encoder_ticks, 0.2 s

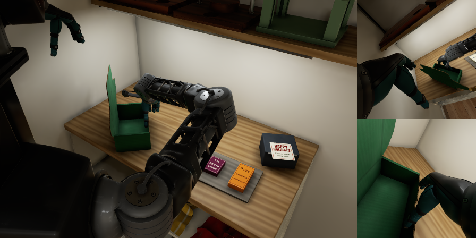R joints 96 31 -109 79 69 -54 62, 685 -152 69, -6 4 -100, 100 -4 -6, 96, tips 15 -12 123, 21 106 124, 4 106 125, -13 107 122. L joints 95 22 -49 88 68 -103 32, 560 65 429, 0 0 -100, -91 40 0, 96, tips 15 12 123, 21 -106 124, 4 -106 125, -13 -107 122. Torso joints 425. Base. Camera -278 -326 778, 80 4 -60, 5 -100 0
3135,2403,804,2943,2832,1437,2753,96,15,-12,123,21,106,124,4,106,125,-13,107,122,3126,2301,1488,3045,2821,879,2413,96,15,12,123,21,-106,124,4,-106,125,-13,-107,122,425,0,0,2048

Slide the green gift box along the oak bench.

3132,2385,808,2891,2910,1490,2590,96,15,-12,123,21,106,124,4,106,125,-13,107,122,3133,2298,1489,3037,2823,876,2411,96,15,12,123,21,-106,124,4,-106,125,-13,-107,122,421,0,0,2048
